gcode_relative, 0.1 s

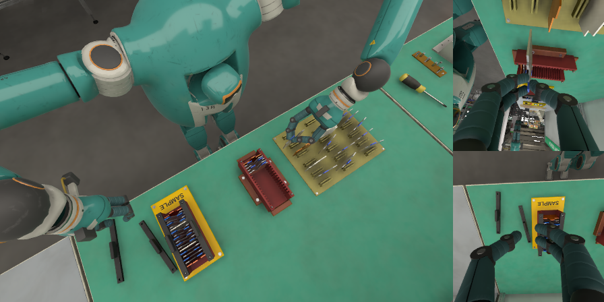R 341 -389 236, 0 0 -100, 0 100 0, 21, tips 0 -20 145, 12 18 147, -12 18 147. L 380 121 154, -5 -62 -78, 100 0 -7, 0, tips 0 8 144, 12 -6 146, -12 -5 146. Base. Camera 500 -175 713, -32 17 -93, 53 85 -3

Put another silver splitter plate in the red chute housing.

T1 G91 G1 X0.0 Y0.0 Z0.0 A0.0 B0.0 C0.0 S21.6
T2 G91 G1 X5.0 Y-28.7 Z0.1 A0.3 B0.1 C-0.7 S0.0
